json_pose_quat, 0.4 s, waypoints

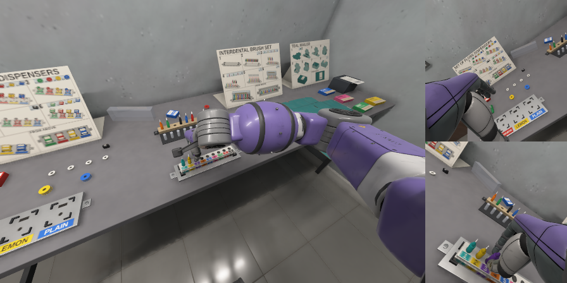R 498 -117 64, 4 1 -100, 100 0 4, 5, tips 15 32 124, 16 58 125, 7 45 63, -10 42 56. L 379 358 322, 0 0 -100, -100 0 0, 96, tips 15 12 123, 21 -106 124, 4 -106 125, -13 -107 122. Base. Head -25 45. Camera 185 -35 441, 64 -31 -70, -43 -90 0
{"right": {"position": [0.498, -0.117, 0.064], "rotation": [0.008, 0.708, 0.705, 0.018], "gripper": 0.005, "thumb": [0.015, 0.032, 0.124], "index": [0.016, 0.058, 0.125], "middle": [0.007, 0.045, 0.063], "ring": [-0.010, 0.042, 0.056]}, "left": {"position": [0.379, 0.358, 0.322], "rotation": [0.000, 0.707, -0.707, 0.000], "gripper": 0.096, "thumb": [0.015, 0.012, 0.123], "index": [0.021, -0.106, 0.124], "middle": [0.004, -0.106, 0.125], "ring": [-0.013, -0.107, 0.122]}, "base": [0.000, 0.000, 0.000], "head": [-0.445, 0.778]}

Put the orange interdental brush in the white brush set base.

{"right": {"position": [0.536, -0.106, 0.116], "rotation": [0.007, 0.708, 0.706, 0.016], "gripper": 0.014, "thumb": [0.015, 0.026, 0.125], "index": [0.015, 0.066, 0.125], "middle": [0.006, 0.044, 0.070], "ring": [-0.010, 0.041, 0.063]}, "head": [-0.443, 0.777]}
